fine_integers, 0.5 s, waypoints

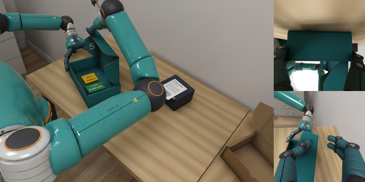R 517 207 259, 23 71 -67, 95 -2 31, 43, tips 0 -31 145, 12 30 146, -12 29 146. L 461 263 54, -12 -91 -41, 99 -15 3, 126, tips 0 86 138, 12 -83 141, -12 -85 139. Base. Camera 68 -528 768, 48 51 -71, 78 -62 8
51712,20712,25940,-17393,-19383,-10651,4325,0,-3082,14549,1151,2958,14611,-1151,2948,14638,46114,26350,5360,16478,13895,-10373,12610,0,8588,13840,1152,-8295,14063,-1151,-8507,13904,0,0,0

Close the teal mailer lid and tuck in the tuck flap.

48259,21235,21956,-17068,-19825,-10785,4377,0,-3147,14479,1151,2994,14617,-1151,2961,14631,46073,26298,5352,16485,13885,-10363,12610,0,7318,14406,1152,-7215,14502,-1152,-7621,14330,-8,12,1
